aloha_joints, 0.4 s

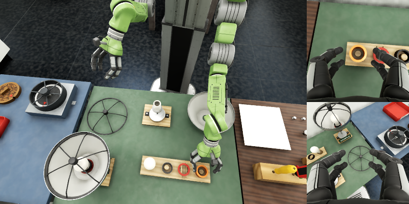R joints -4 -53 78 99 131 103 -101, 479 -245 340, 62 -25 -74, -38 -93 0, 57, tips 18 -37 146, 18 36 147, -18 36 147, -18 -36 147. L joints 6 14 24 49 158 64 -99, 681 277 77, 51 12 -85, 23 -97 0, 72, tips 18 44 146, 18 -44 146, -18 -44 146, -18 44 146. Torso joints 817. Base. Camera 845 98 890, -46 -16 -88, -29 96 -2
[0.107, 0.241, 0.414, 0.848, 2.765, 1.112, -1.722, 0.57, 0.018, 0.044, 0.146, 0.018, -0.044, 0.146, -0.018, -0.044, 0.146, -0.018, 0.044, 0.146, -0.062, -0.925, 1.365, 1.731, 2.286, 1.802, -1.765, 0.45, 0.018, -0.037, 0.146, 0.018, 0.036, 0.147, -0.018, 0.036, 0.147, -0.018, -0.036, 0.147, 0.817, 0.000, 0.000, 0.000]

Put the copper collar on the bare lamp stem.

[0.105, 0.341, 0.305, 0.741, 2.797, 0.969, -1.664, 0.41, 0.018, 0.030, 0.146, 0.018, -0.027, 0.145, -0.018, -0.026, 0.145, -0.018, 0.027, 0.145, -0.062, -0.926, 1.364, 1.732, 2.286, 1.802, -1.764, 0.46, 0.018, -0.038, 0.146, 0.018, 0.037, 0.147, -0.018, 0.037, 0.147, -0.018, -0.037, 0.147, 0.817, 0.000, 0.000, 0.000]
